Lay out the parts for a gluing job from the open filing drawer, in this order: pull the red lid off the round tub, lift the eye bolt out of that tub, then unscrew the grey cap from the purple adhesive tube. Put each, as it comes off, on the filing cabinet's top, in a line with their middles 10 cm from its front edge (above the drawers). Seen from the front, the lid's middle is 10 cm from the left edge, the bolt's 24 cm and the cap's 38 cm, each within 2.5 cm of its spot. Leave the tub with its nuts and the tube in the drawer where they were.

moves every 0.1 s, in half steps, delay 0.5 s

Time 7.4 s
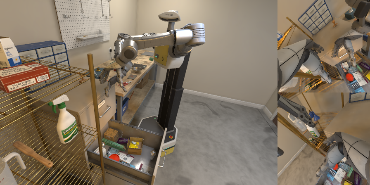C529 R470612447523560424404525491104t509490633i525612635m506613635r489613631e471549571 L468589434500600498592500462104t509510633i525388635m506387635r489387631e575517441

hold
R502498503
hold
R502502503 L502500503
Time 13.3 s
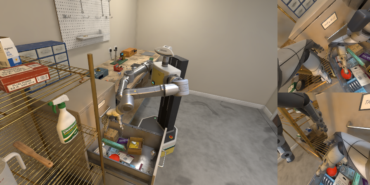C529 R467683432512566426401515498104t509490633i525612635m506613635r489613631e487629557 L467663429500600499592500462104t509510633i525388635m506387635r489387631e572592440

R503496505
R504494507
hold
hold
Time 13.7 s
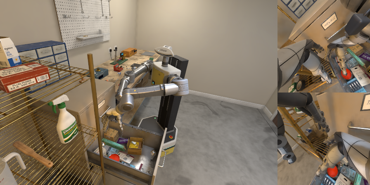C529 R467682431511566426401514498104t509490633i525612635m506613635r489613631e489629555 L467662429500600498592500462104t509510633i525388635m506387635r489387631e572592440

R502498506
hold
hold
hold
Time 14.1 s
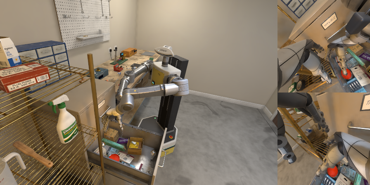C529 R467682432511566425401514498104t509490633i525612635m506613635r489613631e489629555 L467662429500600498592500462104t509510633i525388635m506387635r489387631e572592440

L502498503
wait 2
R502496503 L502496503
R502490503e507506496 L502490503e493498500
R502482503e505496497 L501482502e491490501
R501474504e507484496 L499472503e491480501
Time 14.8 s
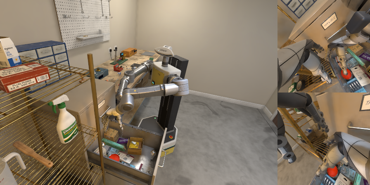C529 R467682432511566425401514498104t509490633i525612635m506613635r489613631e488629556 L467662429500600498592500462104t509510633i525388635m506387635r489387631e572592440

R502464503e507472496 L501466504e490472499
R502456503e507466496 L502458503e493464500
R503450505e505460497 L502450503e493462500
R502442506e505456497 L502442503e496460501
R501446504e507458496 L502448503e493460500
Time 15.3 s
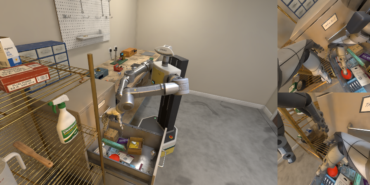C529 R467681432511566426401515498104t509490633i525612635m506613635r489613631e488628556 L467661429499600498592500462104t509510633i525388635m506387635r489387631e572590440

R502452503e508460495 L502452503e493462500
R502458503e508464495 L501458504e490464499
R501456504e507464496 L501456504e490464499
R501454504e507464496 L502454503e491462501
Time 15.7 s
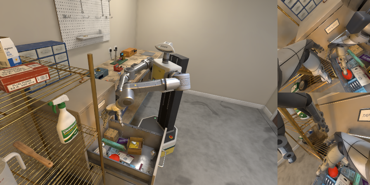C529 R467671432511566425401514498104t509490633i525612635m506613635r489613631e488621556 L467652429499600498592500462104t509510633i525388635m506387635r489387631e572583440

R502458506e507466496 L502458503e493466500
R503458505e507466496 L502456503e493466500
R502456503e507466496 L502456503e490464499
R502456503e508464495 L501456502e490464499
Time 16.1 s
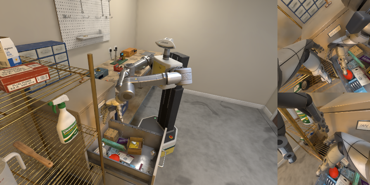C529 R467662432511566425401514498104t509490633i525612635m506613635r489613631e488611556 L467642429500600498592500462104t509510633i525388635m506387635r489387631e573574440

R502458506e508464495 L501458504e490464499
R502454506e507460496 L501454504e490462499
R501452504e508462495 L502454503e491460501
R502454503e508464495 L502454503e493462500
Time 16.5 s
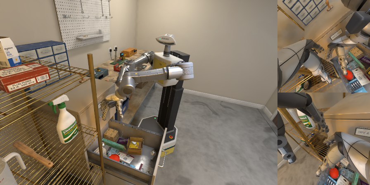C529 R467653432511566425401514498104t509490633i525612635m506613635r489613631e488603556 L467634429499600498592500462104t509510633i525388635m506387635r489387631e573566440

R503454505e508462495 L502454503e493462500
R503454505e508460495 L502454503e490462499
R502452506e508460495 L502452503e491462501
R503458505e508466495 L501458504e490466499
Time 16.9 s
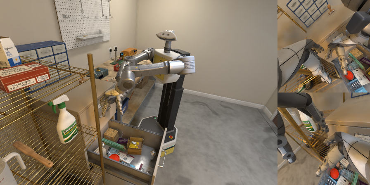C529 R467646432511566425401514498104t509490633i525612635m506613635r489613631e488594556 L467626429500600498592500462104t509510633i525388635m506387635r489387631e572557440

R501456504e508466495 L501456504e490464499
R502456503e508464495 L501456504e490462499
R502450503e508460495 L502450503e491460501
R503454505e508462495 L502454503e491464501
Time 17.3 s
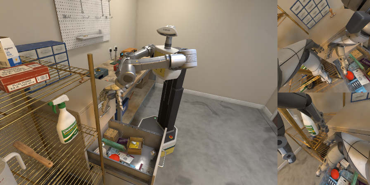C529 R467636432511566425401514498104t509490633i525612635m506613635r489613631e488585556 L467616429500600498592500462104t509510633i525388635m506387635r489387631e573548440

R502456506e507466496 L502458503e491466501
R502460506e507468496 L502460503e490468499
R501458504e508466495 L501458504e490466499
R503458505e508466495 L502456503e492464498
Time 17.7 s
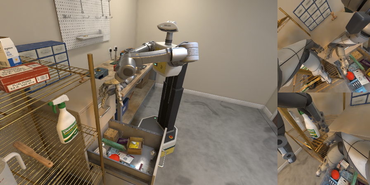C529 R467627432511566425401514498104t509490633i525612635m506613635r489613631e488577556 L467608429500600498592500462104t509510633i525388635m506387635r489387631e573539440

R503454505e508462495 L503454505e490460499
R503454505e508462495 L503454505e490460499
R502458506e510464493 L501460504e488464500
R502468506e510472493 L501470504e487470499
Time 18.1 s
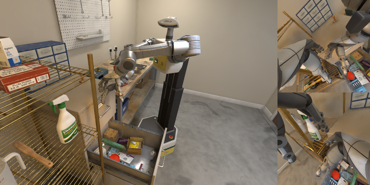C529 R467619432511566425401514498104t509490633i525612635m506613635r489613631e488568556 L467599429500600498592500462104t509510633i525388635m506387635r489387631e573531440

R501478504e510482493 L502480503e490480499
R502488503 L502488503e490494499
Le491502501
R503494505
